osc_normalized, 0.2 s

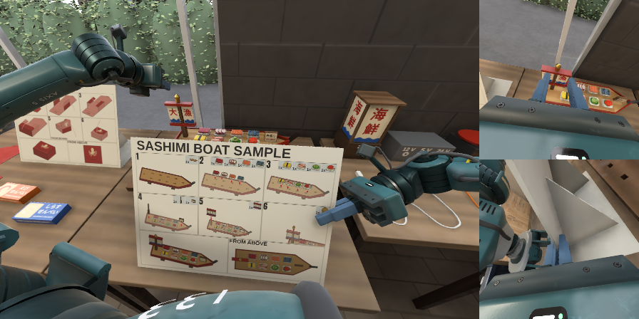R 355 -59 902, -46 78 -43, 84 21 -50, 3. L 547 443 1052, 84 21 -50, 24 -97 0, 35. Base. Head 20 40. Camera 109 29 1220, 73 26 -64, 34 -94 0

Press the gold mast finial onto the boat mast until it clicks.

[0.003, 0.004, 0.012, 0.024, -0.001, -0.004, 0.99, 0.000, 0.000, 0.000, 0.000, 0.000, 0.000, 0.37, 0.000, 0.000, 0.000, 0.000, 0.000]
